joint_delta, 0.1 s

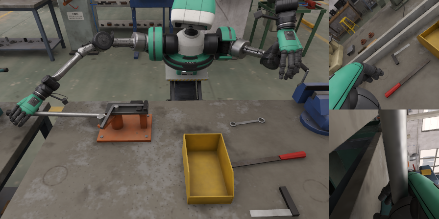R joints -37 118 -7 49 -112 -9 -152, 549 -821 45, 22 -69 -69, 97 7 24, 23, tips 15 27 125, 21 65 125, 4 65 125, -12 65 122, -27 68 109. L joints 104 38 -34 86 56 -115 26, 567 264 327, 1 0 -100, -100 0 -1, 96, tips 15 12 123, 21 -106 124, 4 -106 125, -13 -107 122, -28 -104 102. Torso joints 162. Camera 1270 -167 707, -77 1 -64, 1 100 0

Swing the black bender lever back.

R459542496483516524545485t502510499i500499500m500500500r500500500l500499500
